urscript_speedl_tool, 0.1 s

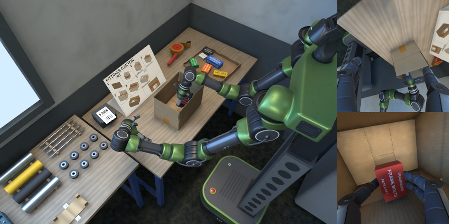R 113 1240 957, 15 98 13, 67 -20 71, 47, tips 0 -34 145, 12 28 147, -12 31 147. L -129 1117 681, 47 78 42, -38 -25 89, 126, tips 0 75 146, 12 -74 147, -12 -74 146. Base. Camera 1368, 0 82 58, 100 -1 0

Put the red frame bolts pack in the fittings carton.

speedl(in_tool([-0.003, -0.023, 0.127, 0.00, 0.00, 0.00]), a=5) # right
rq_move(191) # right
set_thumb([0.000, 0.000, 0.000]) # right
set_index([0.000, 0.000, 0.000]) # right
set_middle([0.000, 0.000, 0.000]) # right
speedl(in_tool([0.000, 0.000, 0.000, 0.00, 0.00, 0.00]), a=5) # left
rq_move(0) # left
set_thumb([0.000, 0.000, 0.000]) # left
set_index([0.000, 0.000, 0.000]) # left
set_middle([0.000, 0.000, 0.000]) # left
set_base([0.000, 0.000, 0.00])
